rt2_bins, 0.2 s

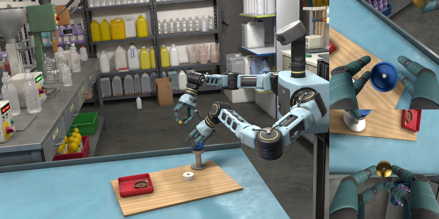R 591 -103 191, 42 32 -85, 83 23 50, 24, tips 18 -20 131, 19 20 131, -19 6 127, -19 -8 127. L 531 50 137, 52 -41 -75, -63 -78 0, 52, tips 19 35 131, 19 -34 131, -19 -35 131, -19 36 131. Base. Camera 582 1732 771, 4 -96 -27, -100 -2 -8

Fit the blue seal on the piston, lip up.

0 128 128 128 128 128 128 234 128 128 128 128 128 128 128 128 128 128 128 128 128 128 125 128 128 128 134 128 128 128 128 128 128 128 128 128 128 128 128 128 128 128
